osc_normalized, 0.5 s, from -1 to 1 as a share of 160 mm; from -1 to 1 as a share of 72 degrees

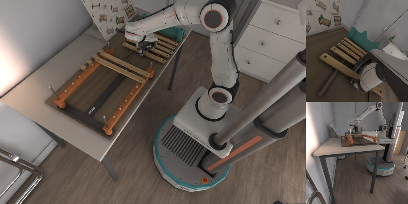R 609 -79 813, 1 -5 -100, 16 -99 5, 22, tips 21 44 176, 34 87 178, 9 88 177, -14 57 87, -30 57 78. Base. Camera 60 635 1617, 27 -46 -84, -79 -61 8

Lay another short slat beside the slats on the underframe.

[0.000, 0.017, 0.406, 0.000, 0.000, 0.000, 0.90, 0.000, 0.000, 0.000, 0.000, 0.000, 0.000, 0.000, 0.000, 0.000, -0.005, 0.011, -0.031, -0.004, 0.010, -0.027, 0.000, 0.000, 0.000]
